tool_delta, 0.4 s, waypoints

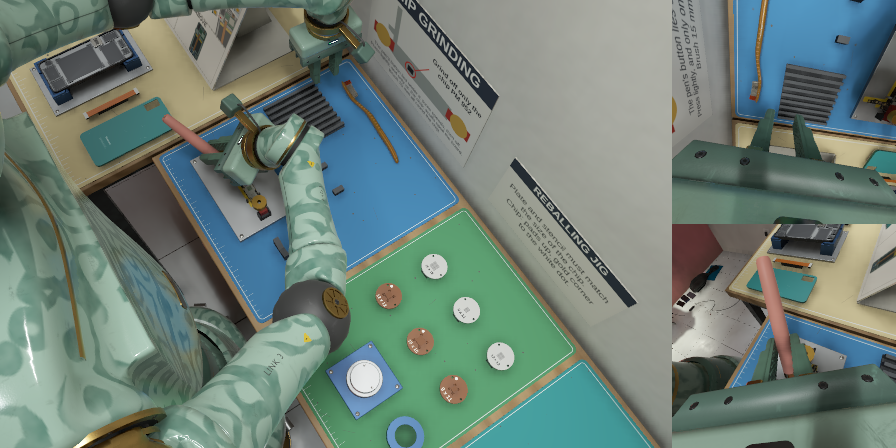R -183 919 496, -71 65 29, 37 0 93, 19. L 8 888 643, -1 100 0, -87 -1 -50, 27. Base. Camera 990, 3 93 37, 100 -3 0

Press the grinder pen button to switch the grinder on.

R500502501500500500481 L500500500 B500500500
